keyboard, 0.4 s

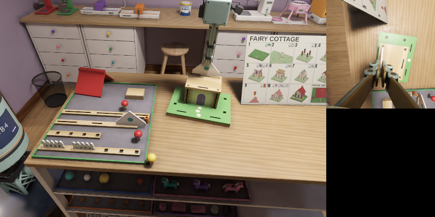R 191 390 751, 0 100 0, -24 0 -97, 4. Camera 578, 1 66 75, 100 -2 0

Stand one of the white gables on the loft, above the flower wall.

> f8 x4
